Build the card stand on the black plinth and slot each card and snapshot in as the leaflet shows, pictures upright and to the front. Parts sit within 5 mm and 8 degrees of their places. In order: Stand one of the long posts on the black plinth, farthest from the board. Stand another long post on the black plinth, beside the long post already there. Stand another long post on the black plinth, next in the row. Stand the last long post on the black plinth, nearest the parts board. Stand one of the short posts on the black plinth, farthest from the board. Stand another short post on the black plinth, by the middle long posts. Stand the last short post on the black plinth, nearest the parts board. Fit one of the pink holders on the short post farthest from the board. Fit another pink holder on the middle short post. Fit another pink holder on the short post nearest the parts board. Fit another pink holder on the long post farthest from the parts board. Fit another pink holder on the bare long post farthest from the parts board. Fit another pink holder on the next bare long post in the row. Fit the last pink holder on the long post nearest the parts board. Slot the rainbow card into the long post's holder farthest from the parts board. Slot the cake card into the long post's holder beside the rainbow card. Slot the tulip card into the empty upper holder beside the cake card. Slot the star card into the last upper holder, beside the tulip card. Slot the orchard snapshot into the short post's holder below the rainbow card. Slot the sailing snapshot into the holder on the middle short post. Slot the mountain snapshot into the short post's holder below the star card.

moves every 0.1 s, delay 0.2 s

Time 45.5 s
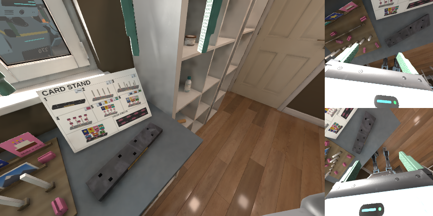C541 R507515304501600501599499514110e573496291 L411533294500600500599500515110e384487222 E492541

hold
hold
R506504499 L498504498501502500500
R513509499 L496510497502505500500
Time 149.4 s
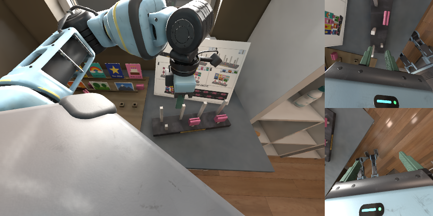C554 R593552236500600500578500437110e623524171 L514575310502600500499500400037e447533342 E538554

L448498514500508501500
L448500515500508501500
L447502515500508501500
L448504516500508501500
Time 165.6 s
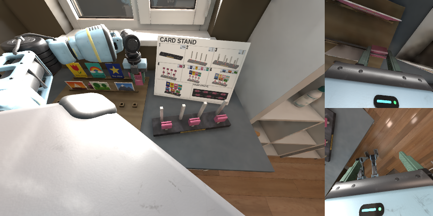C554 R593553236500600500578500437110e623524171 L470604373500600501600500501044e404545332 E538554

L531472498e524490512
L541475494500499501500
L546478490500498501500
L549481486
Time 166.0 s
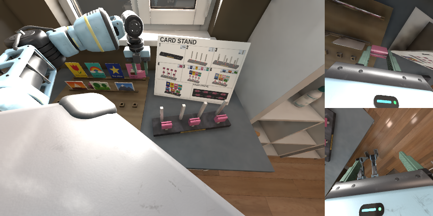C554 R593552236501600500578500437110e623524171 L478591372500600500600500502044e410541335 E538554

L549483484500499499500
L549484483501498499500
L549486481e541492506
L549488479500499500500e544491504
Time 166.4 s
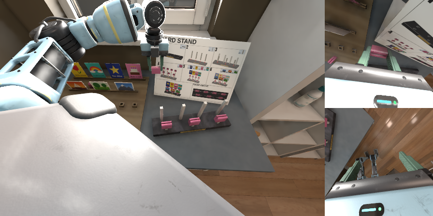C554 R593552236500600500578500437110e623523171 L499582366500600500600500504044e426539341 E538554

L548489478500498500500e542492501
L548490477e545494499
L547491476500499500500e544493496
L546493474500498500500e543492493
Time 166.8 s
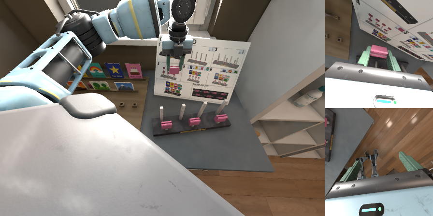C554 R593552236501600500578500437110e623524171 L520576357500600501600500507044e445535342 E538554

L547492473
L546496472500499499500
L545497471500498500500
L544497470
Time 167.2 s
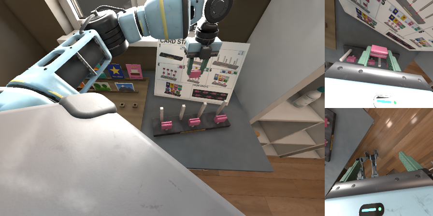C554 R593554236501600500578500437110e623524171 L541574346500600501600500509044e465533340 E538554

L543499468500499499500
L539502469500498499500e537496480
L534505471e532498480
L523507479e521501486
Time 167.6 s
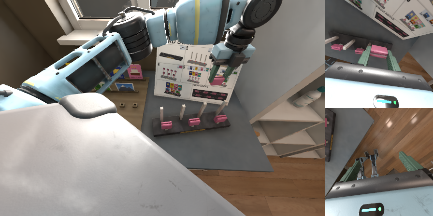C554 R593554236501600500578500437110e623524171 L560573332500600500599500511044e484533332 E538554

L513507488
L505506495
L502503498500499500500
hold
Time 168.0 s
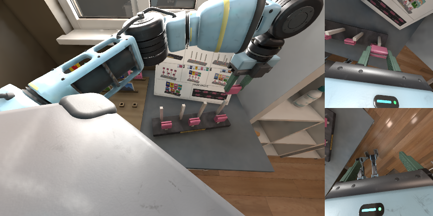C554 R593553236500600500578500437110e623524171 L570575322500600500599500512044e494532325 E538554

hold
hold
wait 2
L500508500500499500500
L500515500
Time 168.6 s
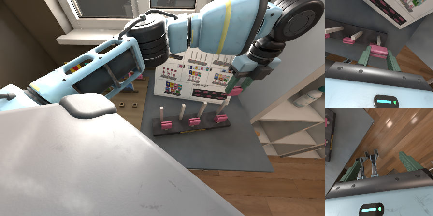C554 R593553236500600500578500437110e623524171 L571576322500600500599500513044e494532325 E538554

L500519500500499500500
L500518500
L499514500
L500509501
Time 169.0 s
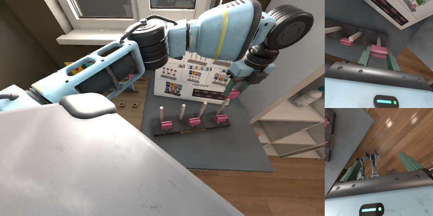C554 R593553236500600500578500437110e623524171 L571582322500600500599500515044e494536325 E538554

L500507501
L500507500
L500506500
L500505500
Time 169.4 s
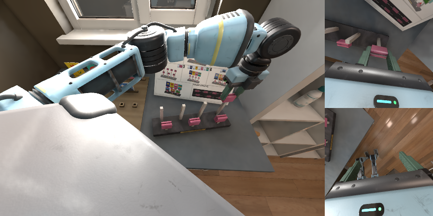C554 R593553236500600500578500437110e623524171 L571586322500600500599500515044e494538326 E538554

L500504500
L500504500
hold
hold
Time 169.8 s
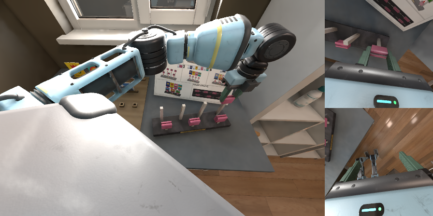C554 R593553236500600500578500437110e623524171 L571588322500600500599500515044e493539326 E538554

L500502500500500500517
hold
hold
hold
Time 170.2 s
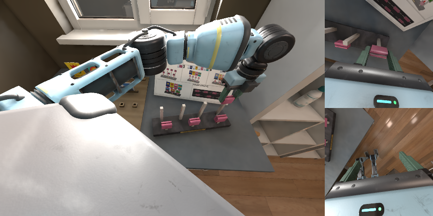C554 R593553236500600500578500437110e623524171 L571589322500600500599500515056e493539326 E538554

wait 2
L500492500
L499484500
L496479501500501500500
L489478504499503500500e491487506
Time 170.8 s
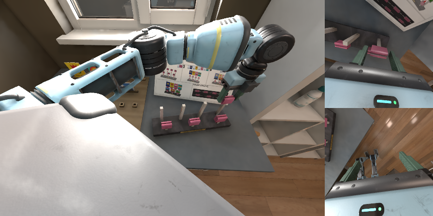C554 R593553236500600500578500437110e623524171 L571588322500600500599500515061e493539326 E538554

L475481507498505500500e475488515
L462484509498507500500e465494521
L453489510498508500500e457500523
L449494509497508500500e451504522
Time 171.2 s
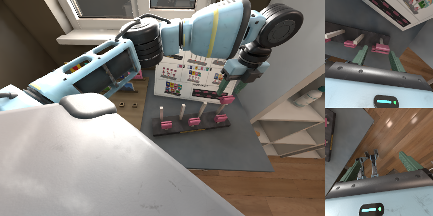C554 R593553236500600501578500437110e623524171 L565579324500600499599500511061e488534329 E538554

L447498507497508500500e449504519
L446501504497508501496
L446503503498508501500
L446505502498508501495
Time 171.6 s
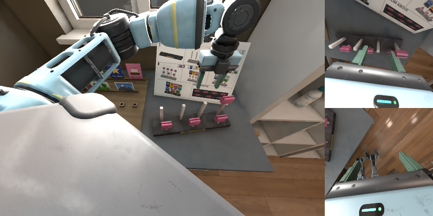C554 R593553236500600501578500437110e623524171 L544575328501600496600499499061e468535339 E538554

L447506501497509501500
L446507500497509501497
L446509499497508501500
L447510498497508501496
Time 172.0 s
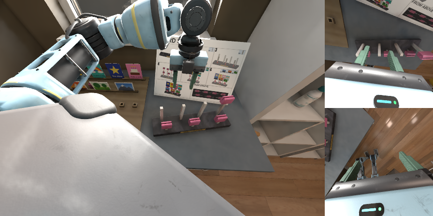C554 R593553236500600501578500437110e623524171 L521577329500600493599499486053e445538342 E538554

L447512497497508501500e448502489
L447513496498508501497e449503486
Re500500500 L448514495498508501500e451504483
L448514494497509502497e452504479
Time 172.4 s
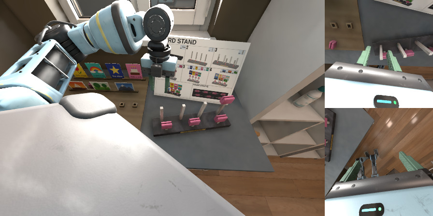C554 R593553236500600500578500437110e623524171 L497582329498599489597499474046e423541340 E538554

L449514494498509501500e451500474
L449518492498508501500e452500470
L451518491497508502500
L451519491497508502500
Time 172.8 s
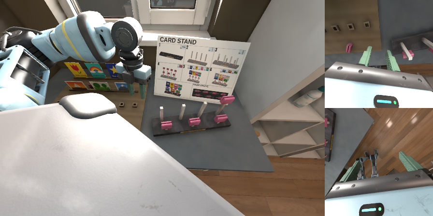C554 R593553236500600500578500437110e623523171 L474587326495599487592500462040e400542331 E538554

L452522490498508501500
L454523488498508501500
L459524487498507502500
L465523487499506502500
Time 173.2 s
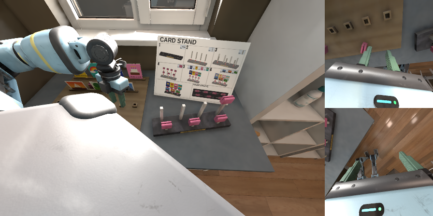C554 R593553236500600500578500437110e623523170 L450597322491598484586499449040e378539311 E538554

L476519491499505501500
L487514494499503500500
L494508497500502500500
L498503499
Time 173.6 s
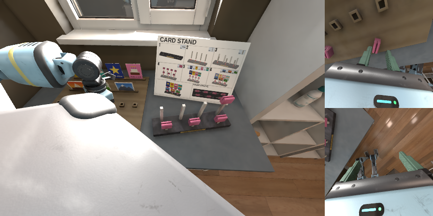C554 R593553236500600501578500437110e623523171 L438605318488598483582500442040e372537303 E538554

hold
L500500500
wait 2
L498504500
L497508500500499501500
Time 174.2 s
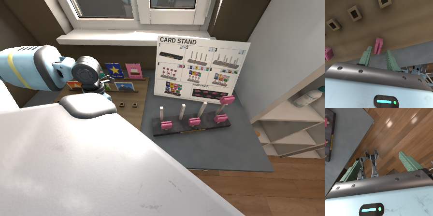C554 R593553236500600500578500437110e623523171 L436608317488598483581500441040e371536301 E538554

L497511499e499504500
L498513498
L498512498
L499510498
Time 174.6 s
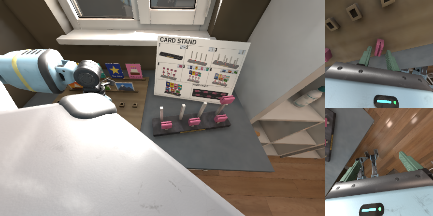C554 R593553236500600500578500437110e623523171 L435611316487598483581500442040e371537301 E538554

L499507499
L500504499
L500502500
hold
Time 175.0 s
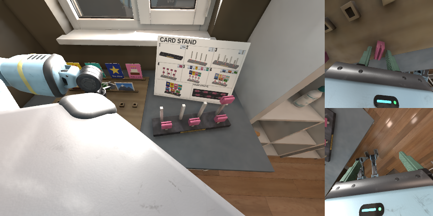C554 R593553236500600500578500437110e623523171 L435615316487598483581501442040e372537302 E538554

hold
L500500500500500500460
hold
hold
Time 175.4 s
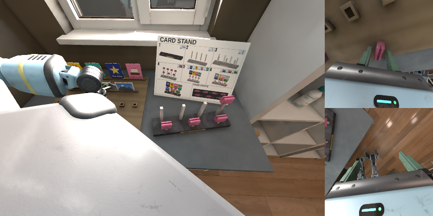C554 R593553236500600500578500437110e623523171 L435616316487598483581500442039e372537302 E538554

hold
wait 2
L500492500
L501484500
L507480503499502500500
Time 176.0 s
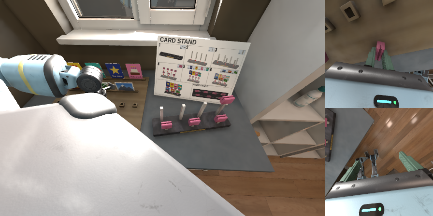C554 R593553236500600500578500437110e623523171 L435616316487598483581500442020e372537302 E538554

L515479507499505500500
L528479511500508500500
L539479514500509500500
L545480514500510500500
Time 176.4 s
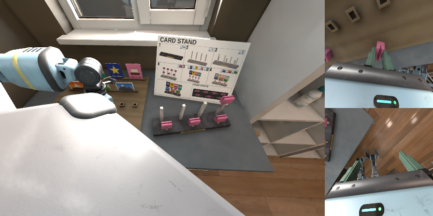C554 R593553236500600500578500437110e623523171 L438608317487598483579500439020e373537304 E538554

L547482512500510500500
L549483510500510500500
L549483509500510500500e550504537
L550483508500510500500
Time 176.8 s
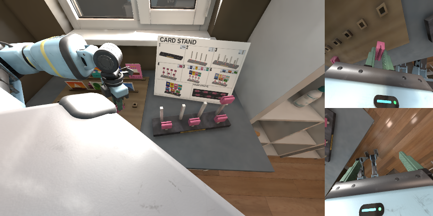C554 R593553236501600500578500437110e623523171 L456599323485598485569500428020e388543321 E538554

L550484506500510500500
L550485504500510499500
L550485503500510499500e553493518
L550485502501510500500e551485514
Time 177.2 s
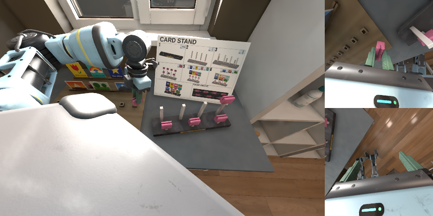C554 R593552236501600500578500437110e623523171 L481591326482598488556500417020e417544338 E538554

L551485501501510500500e553476509
L551485500500510499500e552473504
Re500502500 L550486499500510499500e550478500
L550486497500509499500e551482497
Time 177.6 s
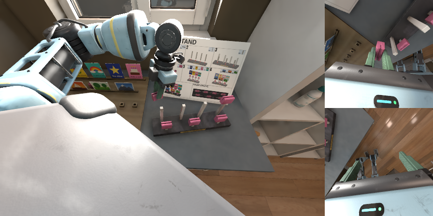C554 R593553236501600500578500437110e623523171 L501586326481598491544500410020e435539342 E538554

Re500501500 L550486495500510499500e550479492
L551486494501510499500e549481489
L550488492501510500500e549489486
L547490490500509500500e546493484
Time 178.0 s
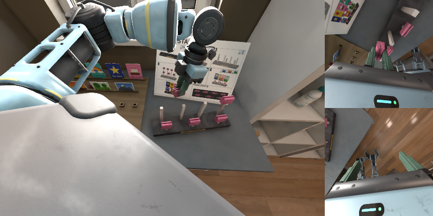C554 R593553236501600500578500437110e623523170 L523579325480598493530500405020e457528340 E538554

L541494489500508499500
L528499491500506499500
L516504494500504500500
L507504497
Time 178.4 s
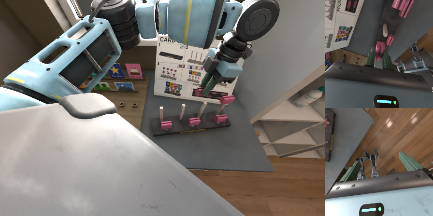C554 R593552236500600500578500437110e623523171 L544575320479598497516500401020e480525332 E538554

L503502499
L501501500500500499500
hold
hold
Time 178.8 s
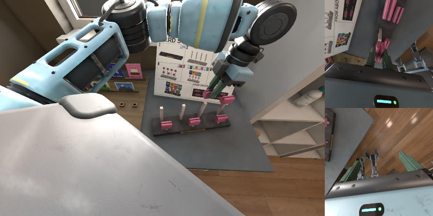C554 R593553236500600500578500437110e623523170 L548576319479598497513500401020e482526331 E538554

hold
hold
L500507500500498500500
L500514500500497500500
L500518500500498500500
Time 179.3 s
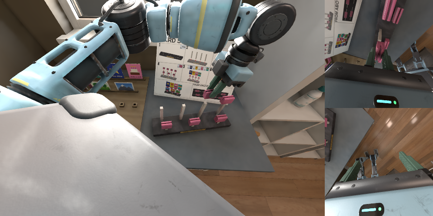C554 R593553236500600500578500437110e623523170 L548577319480598497514500401020e482526332 E538554

L500517501
L500513500
L500509500
L500507500
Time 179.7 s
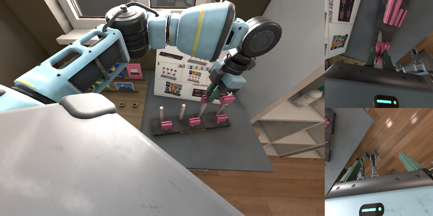C554 R593553236500600500578500437110e623523170 L547584319480598496516500401020e482529332 E538554

L500507500
L500506500
L500505500e500499500
L500505500
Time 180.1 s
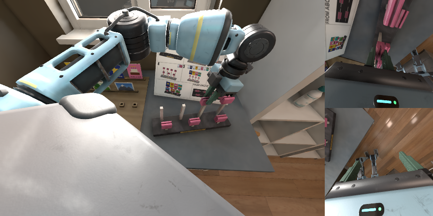C554 R593553236500600500578500437110e623523170 L548587319480598496516500401020e482532333 E538554

L500504500
hold
hold
L500502500500500500517
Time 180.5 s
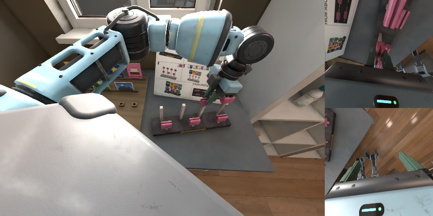C554 R593552236500600501578500437110e623523171 L547587319480598497516500401020e482531332 E538554

hold
hold
hold
hold
hold
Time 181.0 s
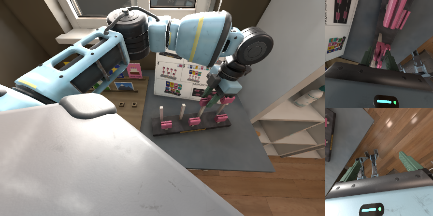C554 R593552236500600500578500437110e623523170 L547588318480598497516500401037e482531332 E538554

L502492500
L503484501
L501479502500498500500
L496477506500496500500
L484477513500493499500
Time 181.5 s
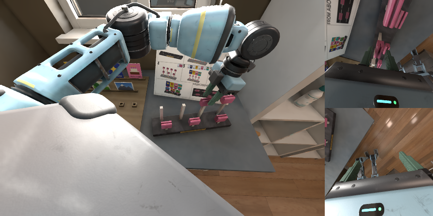C554 R593552236500600500578500437110e623523170 L548584319480598497516500401037e482529332 E538554

L472479520501491498500e467486512
L462481523501489498500
L457485524500488499500
L455490525500488499500
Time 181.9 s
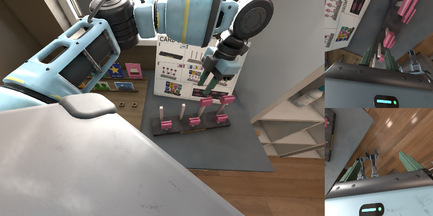C554 R593552236500600501578500437110e623523170 L540575326483598495528500404037e474525335 E538554

L454491525500488499500
L452494523500488499500e449498505
L452496522501488499505
L451498522501488499500
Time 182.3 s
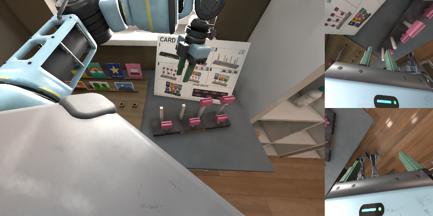C554 R593553236500600500578500437110e623523170 L517570338486599492547500412037e448524341 E538554

L451500522501488499503
L451502521501488499500
L451503520501488499504
L451504519501488499500e454506487
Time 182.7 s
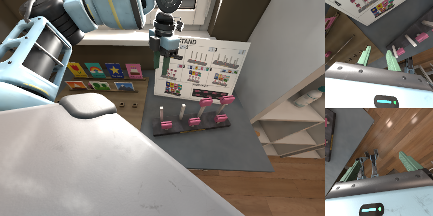C554 R593553236500600501578500437110e623523170 L499569347489599492561500420045e431526340 E538554

L451506519501488499504
L451507518501488499500
L450509518501488499503
L450510517501487499500
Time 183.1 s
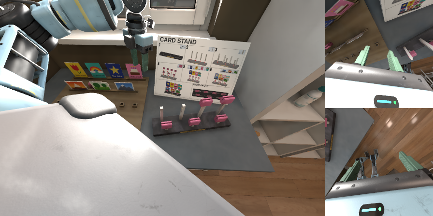C554 R593552236500600501578500437110e623523170 L477571356493599492574500433053e411529335 E538554

L450511517501487499504
L450512516502488500500
L451514515502488500503
L452515515502488499500
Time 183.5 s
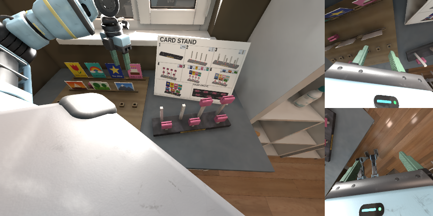C554 R593552236500600501578500437110e623523170 L455576363496600493586499449060e395535327 E538554

L451516514502488499500
L451518513501488500500
L451519512502488500500
L452521511502488500500
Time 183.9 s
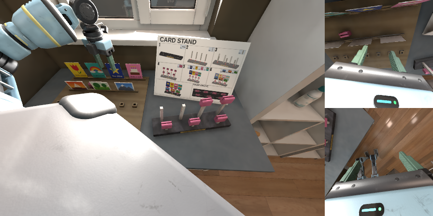C554 R593552236500600501578500437110e623523170 L431584371499600495595500467063e382540315 E538554

L452523510502487500503
Re500499500 L454525509502487500500e489507485
L455527508502488500500e491508486
L460528506502489500500
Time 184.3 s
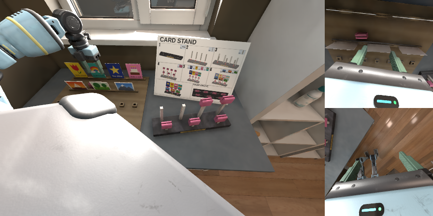C554 R593553236500600500578500437110e623523170 L410594375500600497599500486066e375542308 E538554

L465528503502490500500
L477523501501493500500
L488516501501495500500
L495509501
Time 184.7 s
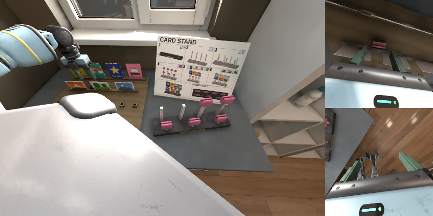C554 R593553236500600501578500437110e623523170 L396604377500600499600500499066e373544304 E538554

L498504500
hold
L500500500
hold
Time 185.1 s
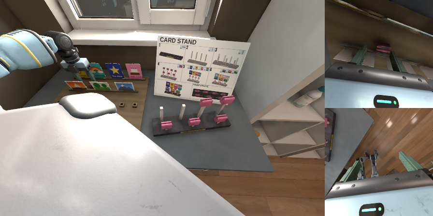C554 R593553236500600500578500437110e623523170 L394608377500600500600500502066e373544303 E538554

hold
L502502501500499501500
L504504502501499501500
L503504501
L501505500
L500508500
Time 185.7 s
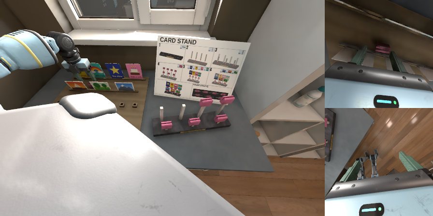C554 R593553236500600500578500437110e623523170 L394609378499600501600501503066e373544304 E538554

L500511500
L500512501
L500510500
L500507500
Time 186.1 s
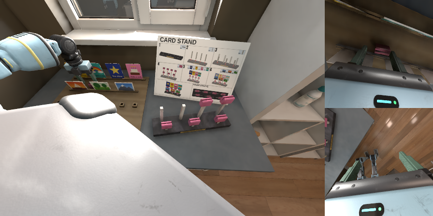C554 R593553236500600500578500437110e623523170 L395612378499600501600501503066e373544304 E538554

L500504500
hold
hold
L500500500500500500460
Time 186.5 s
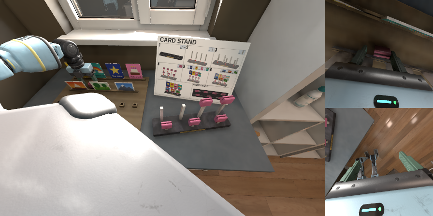C554 R593553236500600500578500437110e623523170 L395615378499600501600500503066e374544305 E538554

L500500500500500500460
L500500500500500500460
L500500500500500500460
L500500500500500500490
